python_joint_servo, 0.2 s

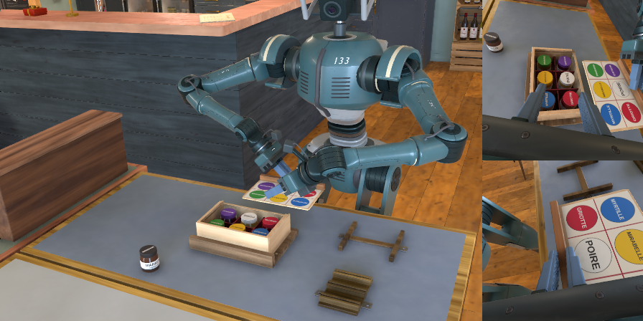R joints 68 51 -101 128 -95 37 -34, 268 -27 112, -15 69 -71, 98 22 0, 12. L joints 67 45 -73 89 -60 59 -65, 495 85 201, -3 -80 -60, -100 4 0, 50. Torso joints 442. Base. Camera 1511 840 840, -70 -60 -40, -63 77 -5
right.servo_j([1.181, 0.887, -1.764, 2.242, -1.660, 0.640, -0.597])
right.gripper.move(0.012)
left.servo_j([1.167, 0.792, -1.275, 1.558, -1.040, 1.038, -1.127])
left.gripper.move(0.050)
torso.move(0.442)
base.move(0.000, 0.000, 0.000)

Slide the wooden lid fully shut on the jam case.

right.servo_j([1.154, 1.025, -1.759, 2.211, -1.480, 0.657, -0.880])
right.gripper.move(0.000)
